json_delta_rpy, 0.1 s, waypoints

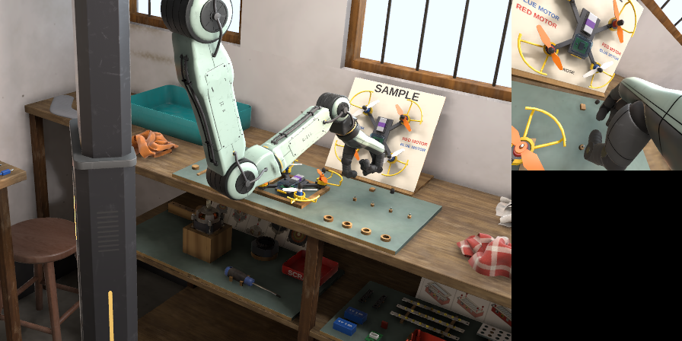R 601 218 78, 3 1 -100, 98 18 3, 10, tips 22 36 128, 24 77 131, 8 53 90, -13 48 80. Base. Camera -202 -1378 838, 27 88 -40, 96 -27 6

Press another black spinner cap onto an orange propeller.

{"arm": {"position": {"x": 57.0, "y": 0.0, "z": 0.6}, "rotation": {"roll": -0.6, "pitch": -0.5, "yaw": -14.3}, "thumb": {"thumb_x": 0.1, "thumb_y": 0.3, "thumb_z": 0.0}, "index": {"index_x": -0.1, "index_y": -0.5, "index_z": -0.7}, "middle": {"middle_x": 0.0, "middle_y": 0.0, "middle_z": 0.1}, "ring": {"ring_x": 0.0, "ring_y": 0.0, "ring_z": -0.8}}}
